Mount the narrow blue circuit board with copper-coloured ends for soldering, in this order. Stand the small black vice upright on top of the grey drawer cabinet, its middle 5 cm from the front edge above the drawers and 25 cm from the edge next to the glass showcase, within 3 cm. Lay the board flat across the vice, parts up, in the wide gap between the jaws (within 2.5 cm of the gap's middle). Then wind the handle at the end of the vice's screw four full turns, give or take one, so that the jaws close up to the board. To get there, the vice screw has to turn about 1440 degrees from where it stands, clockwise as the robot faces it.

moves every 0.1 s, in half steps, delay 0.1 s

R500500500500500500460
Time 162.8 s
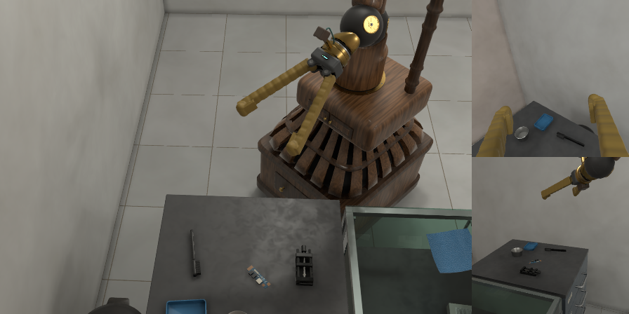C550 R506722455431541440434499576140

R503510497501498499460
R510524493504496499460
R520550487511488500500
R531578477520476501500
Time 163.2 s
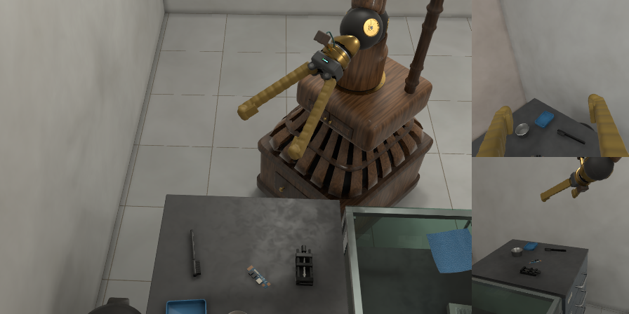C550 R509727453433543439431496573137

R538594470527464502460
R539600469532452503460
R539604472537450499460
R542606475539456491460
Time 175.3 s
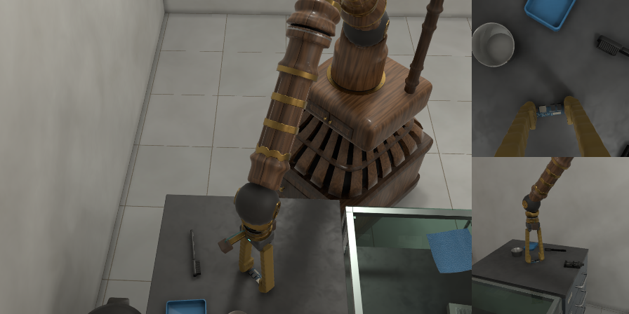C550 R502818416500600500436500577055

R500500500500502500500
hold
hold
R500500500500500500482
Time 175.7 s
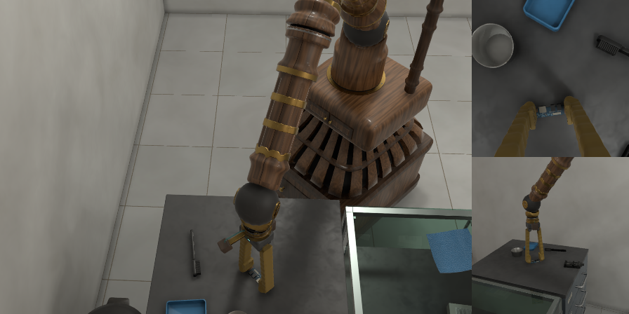C550 R502818416500600500437500577054

hold
hold
hold
hold
hold
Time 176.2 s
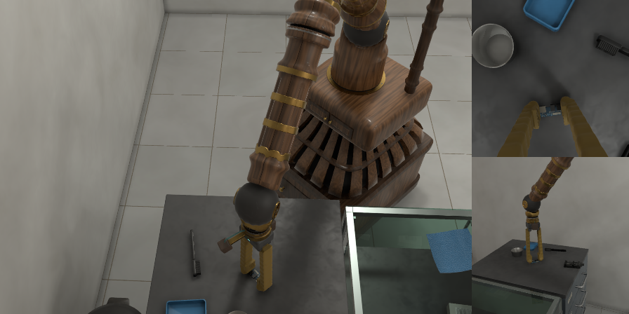C550 R502817416500600500437500577037

hold
hold
R496504504
R491504508
R482504516500502500500
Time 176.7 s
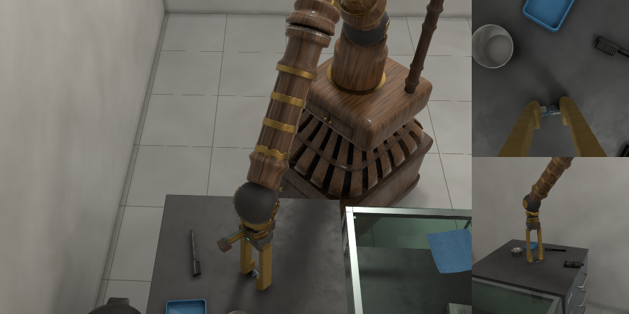C550 R501817417500600500437500577037

R475504523500506500500
R472504529500508500500
R472504532500512500500
R473506533501514501500
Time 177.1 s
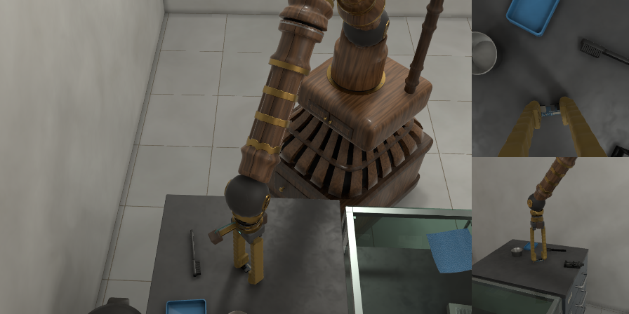C550 R495817422500600499441501581037

R473506533501514501500
R475506534503514500500
R476506536503516500500
R479506536501516501500
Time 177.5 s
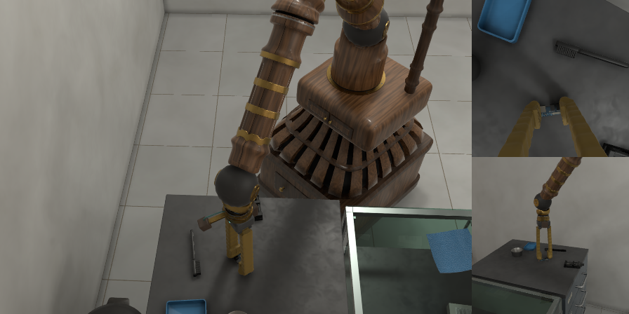C550 R490817429500600499451501587037

R479504536501514501500
R479504539503514500500
R480506540503514500500
R482506539501514501500
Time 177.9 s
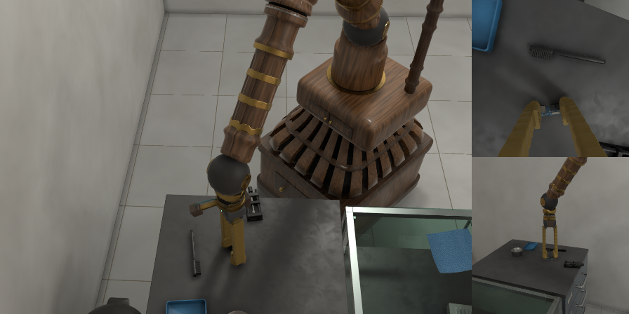C550 R486817437501600499460501592037

R483506538501516501500
R484506539503516500500
R486506541503514500500
R487506542503514500500
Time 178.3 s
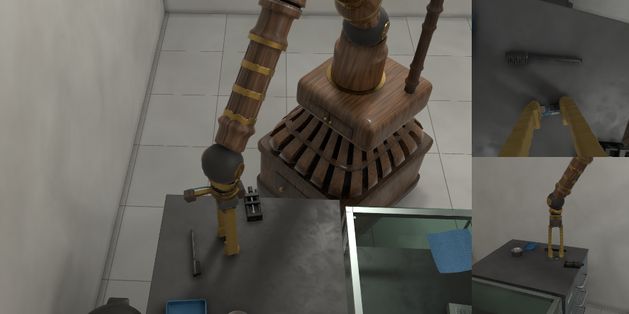C550 R483817444500600499471501596037

R486506541503514500500
R486506541503516500500
R489506541503516500500
R490506542503514500500
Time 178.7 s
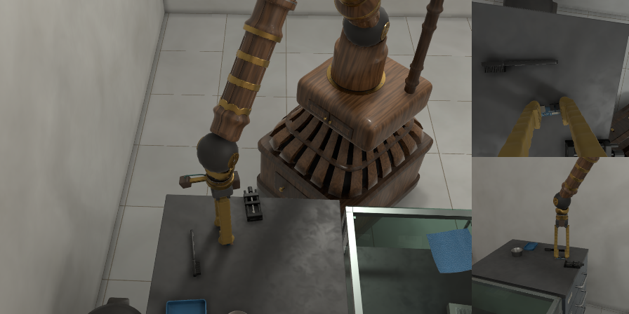C550 R480817453501600499482501598037

R490506542503514500500
R490506542503514500500
R490506542503516500500
R491506544503516500500
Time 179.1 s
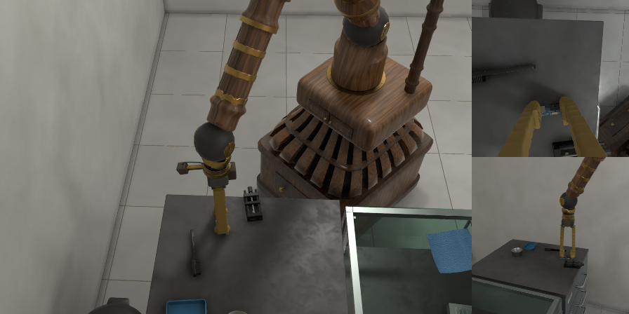C550 R478817461501600499492501600037

R493506542504514502500
R493506542504514502500
R494506544503512500500
R496506542503510500500
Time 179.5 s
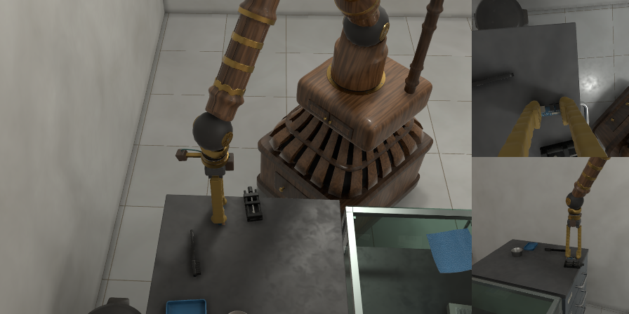C550 R477817470500600499502501600037

R494508541503508500500
R494506541
R496506537
R498506530
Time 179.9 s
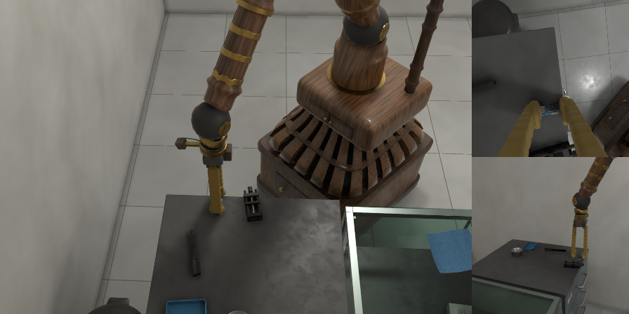C550 R476817477500600499506501600037

R499506520
R498506510
hold
hold
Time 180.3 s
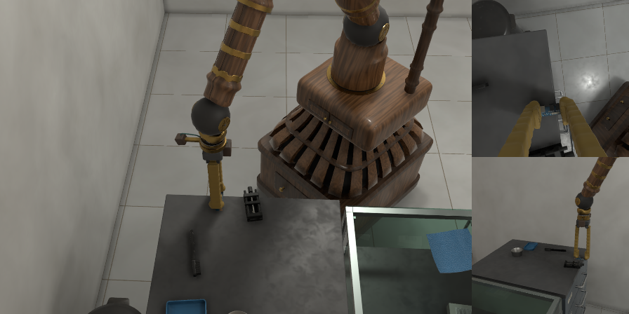C550 R476817480500600499506501600037

hold
R501496504503504500500
R501486507501512499500
R501482510500536500500
R501488513500562500500
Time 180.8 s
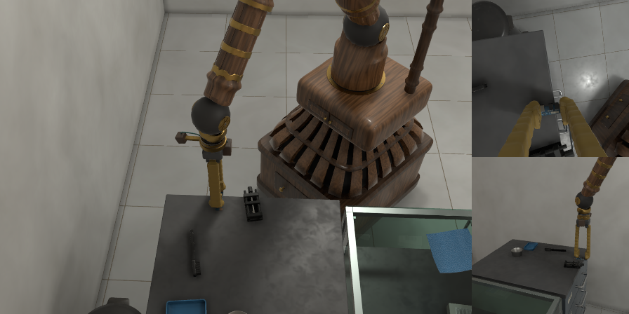C550 R476815481500600500513500599036

R502494514500576500500
R502498514501578499500
R502500514501580499500
R502500514500580500500
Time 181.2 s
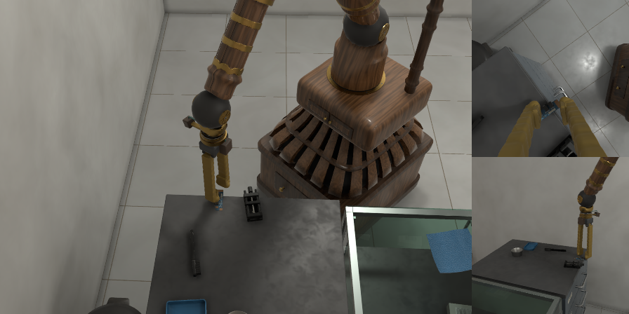C550 R476814484500600500564500577036

R502500514500580500500
R502500514500580500500
R504500516501578499500
R504500516501572499500
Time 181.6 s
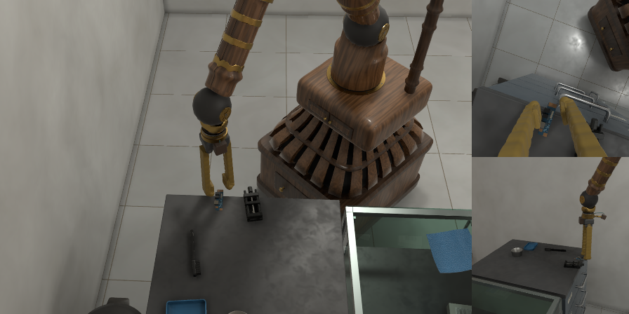C550 R477814487500600499596500526036

R504502513500550500500
R503504509500524500500
R501502504500508500500
hold
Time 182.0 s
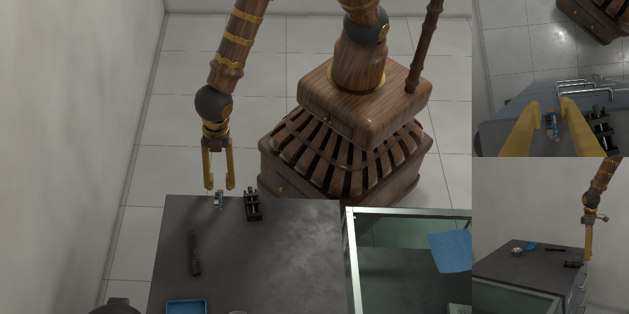C550 R478815489500600500600500495036

hold
hold
R500506500500500500494
R499514501
R500522503
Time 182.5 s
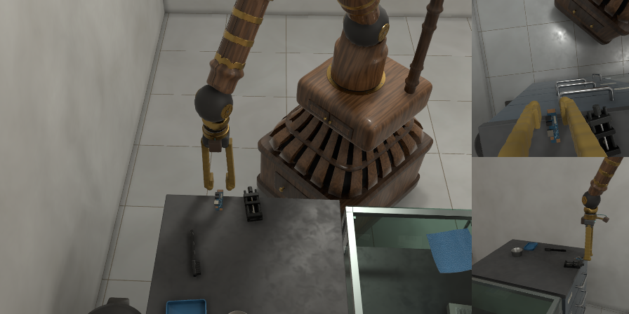C550 R478816489500600500600500495036

R501526501
R501520501
R500512500
R500506500
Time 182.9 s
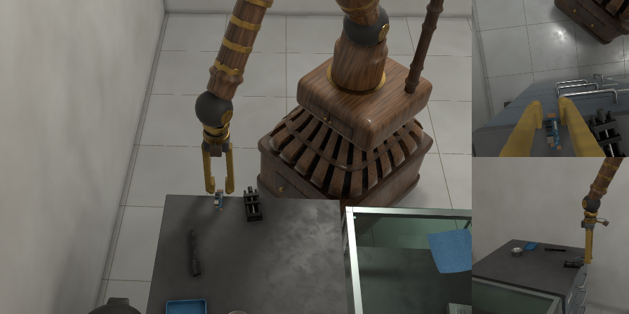C550 R478820490500600500600500495030

hold
hold
R500498500501500499482
hold
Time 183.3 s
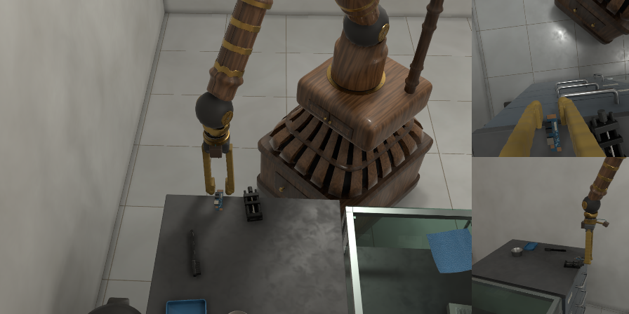C550 R478821490500600500600500495030

hold
hold
hold
hold
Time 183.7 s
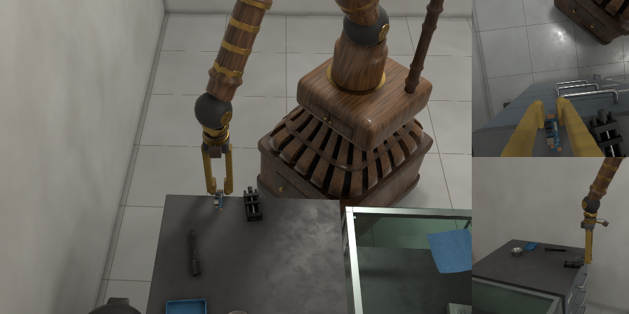C550 R478821490501600500600499495018

hold
hold
hold
hold
R500486500
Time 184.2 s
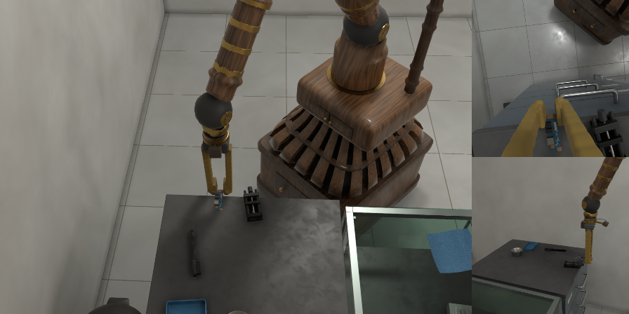C550 R478821490501600500600499495017

R501470499500498500500
R506462489500478500500
R511462479500454500500
R514474474500438500500
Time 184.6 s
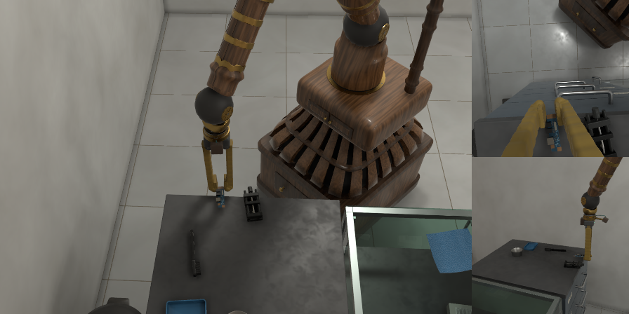C550 R479814487500600500599500512017

R515488472500432500500
R517498471500430500500
R515500472499430501500
R515500472497430500500
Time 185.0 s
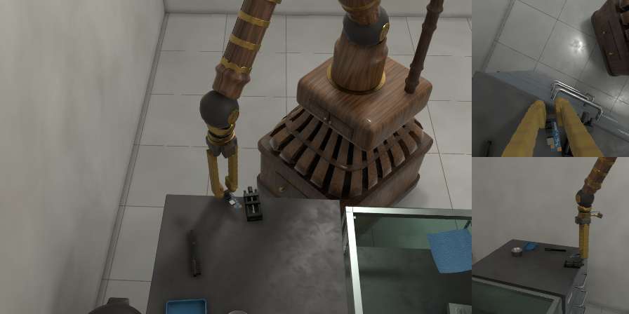C550 R482812481500600501580500560017

R515498472499432499500
R515498472500432500500
R515500472500430500500
R515500472499428499500
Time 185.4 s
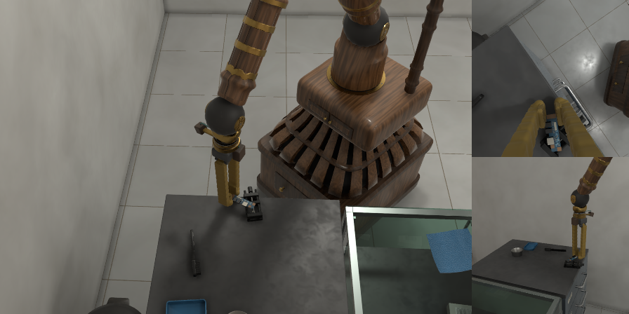C550 R485812475500600501539499592017

R517500471499430499500
R518500467497440500500
R518502467499454501500
R512506478500474500500
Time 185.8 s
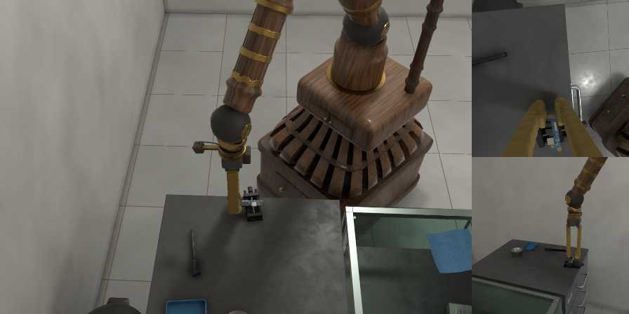C550 R489813468500600500494500600017

R506508489499490499500
hold
hold
hold
